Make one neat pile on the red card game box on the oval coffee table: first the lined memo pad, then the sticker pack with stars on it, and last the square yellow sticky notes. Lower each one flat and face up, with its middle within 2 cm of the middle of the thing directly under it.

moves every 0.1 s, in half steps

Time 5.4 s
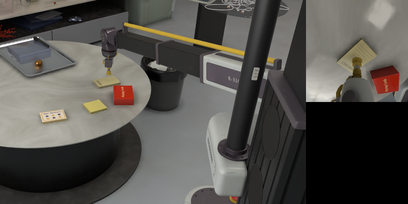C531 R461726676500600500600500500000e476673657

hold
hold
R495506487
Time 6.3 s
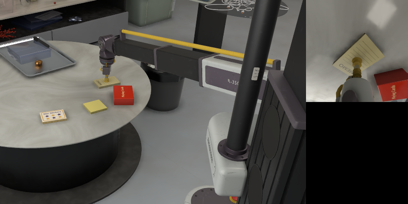C531 R459733672500600500600500500000e474679653

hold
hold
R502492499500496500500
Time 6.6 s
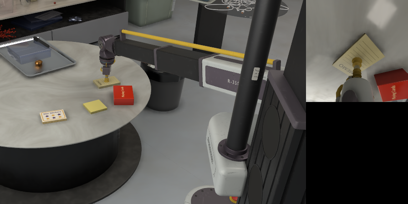C531 R459734672500600500600500500000e474680653

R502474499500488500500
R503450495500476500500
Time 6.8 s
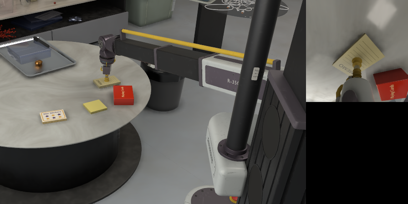C531 R459732672500600500600500503000e474678653

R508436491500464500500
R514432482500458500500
